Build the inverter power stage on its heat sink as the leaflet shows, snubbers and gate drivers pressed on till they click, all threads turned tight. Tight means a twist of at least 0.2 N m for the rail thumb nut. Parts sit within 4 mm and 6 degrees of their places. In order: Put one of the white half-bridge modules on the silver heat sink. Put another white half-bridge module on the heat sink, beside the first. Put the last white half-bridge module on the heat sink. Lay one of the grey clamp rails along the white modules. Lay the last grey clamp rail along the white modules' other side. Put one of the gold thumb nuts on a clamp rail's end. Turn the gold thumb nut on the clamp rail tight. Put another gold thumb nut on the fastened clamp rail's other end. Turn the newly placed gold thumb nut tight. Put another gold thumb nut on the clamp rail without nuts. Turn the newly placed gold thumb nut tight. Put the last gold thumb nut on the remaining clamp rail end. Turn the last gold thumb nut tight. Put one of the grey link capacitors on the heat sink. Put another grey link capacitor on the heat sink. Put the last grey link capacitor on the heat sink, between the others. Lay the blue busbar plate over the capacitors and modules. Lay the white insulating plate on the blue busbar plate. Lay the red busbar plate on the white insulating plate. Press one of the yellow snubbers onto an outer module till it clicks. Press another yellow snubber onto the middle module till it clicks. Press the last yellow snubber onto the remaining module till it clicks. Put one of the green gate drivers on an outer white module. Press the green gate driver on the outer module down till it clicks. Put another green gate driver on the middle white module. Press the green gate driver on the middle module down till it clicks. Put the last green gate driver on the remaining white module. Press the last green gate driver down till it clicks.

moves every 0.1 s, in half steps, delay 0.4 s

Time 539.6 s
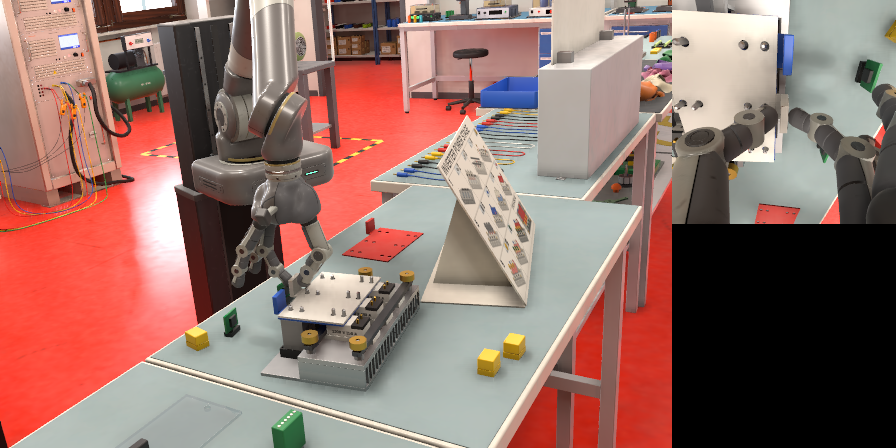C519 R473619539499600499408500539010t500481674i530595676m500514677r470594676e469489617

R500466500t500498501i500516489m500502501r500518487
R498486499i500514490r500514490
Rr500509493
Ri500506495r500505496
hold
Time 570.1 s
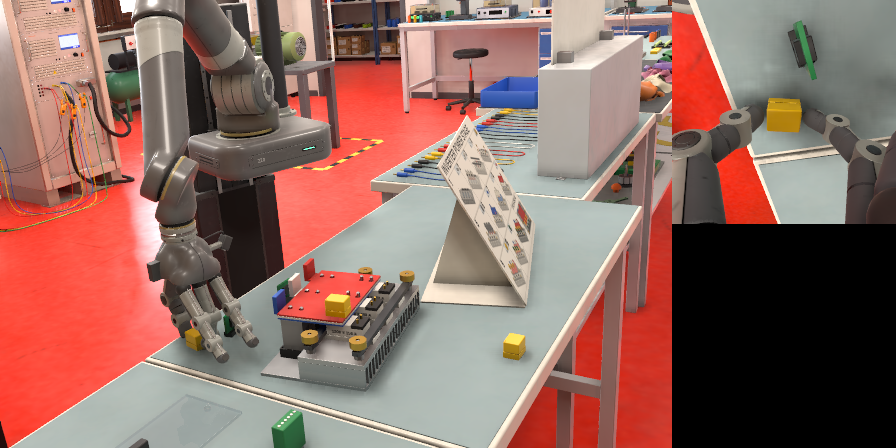C519 R428643535500600500570500428041t500467676i530620661m500531678r470622660e426492592

Rt500504500m500495500
Rt500504500m500495500
Rt500504500m500495500
Rt500499500m500499500
Rt500510497i500497503m500483494r500501499
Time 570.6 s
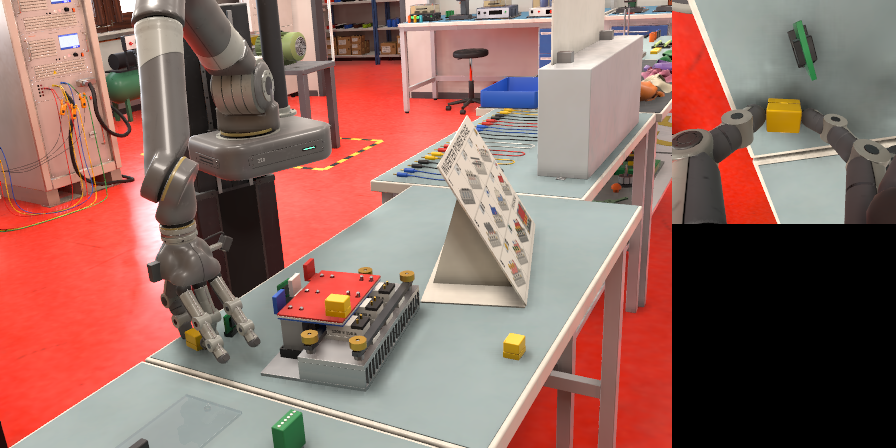C519 R428643535500600500570500428034t500470675i530625657m500527678r470622660e426492592

Rt500523491i500493506m500465484r500498502
Rt500533485i500493506m500453473r500494505
Ri500492506m500455474r500492506
Rt500532486i500492506m500453474r500492506
Ri500492506r500493505
Ri500492505r500493505
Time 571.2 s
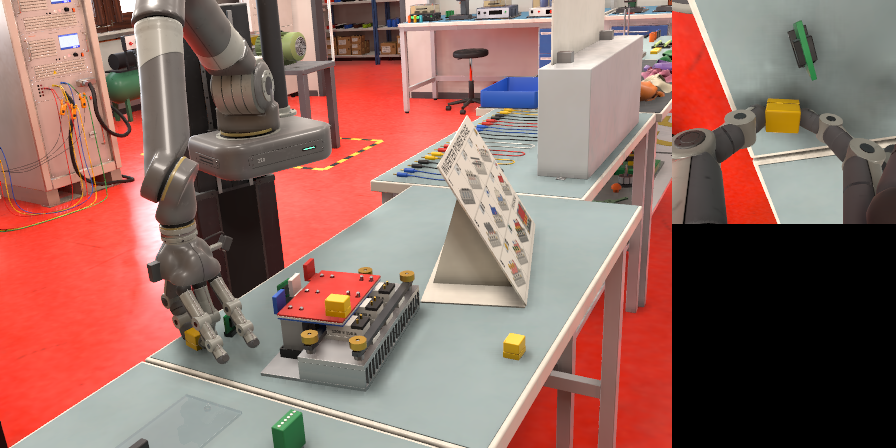C519 R428643535500600500570500428027t500473675i530619662m500523677r470619662e426492592

Ri500492505r500494504
Ri500492505m500453473r500497502
R500488500i500492505
R501460498
R509430494500498500500e503464536
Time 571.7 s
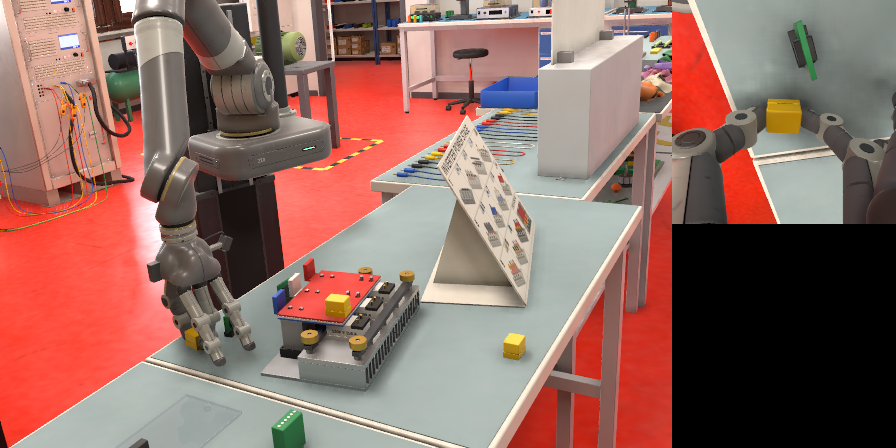C519 R428643535500600500570500428027t500473675i530607670m500523677r470607671e426492592

R522404486500496500500e509456544
R542396477500494500500
R563400467502490501500
R583416462502486501500
R602436463500482500500
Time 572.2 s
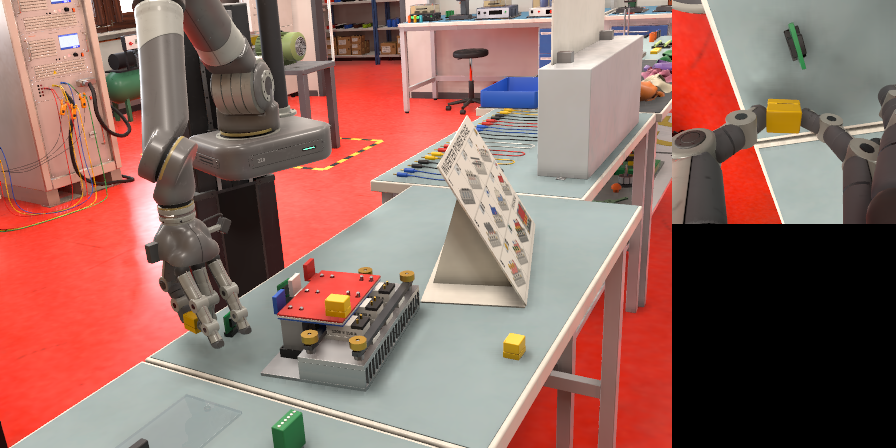C519 R430628533500600499571499429027t500473675i530599675m500523677r470606671e427485599

R615454469500480500500
R623474479503480499500
R628492489501480498500
R626506498500480500500
R624518513500482500500
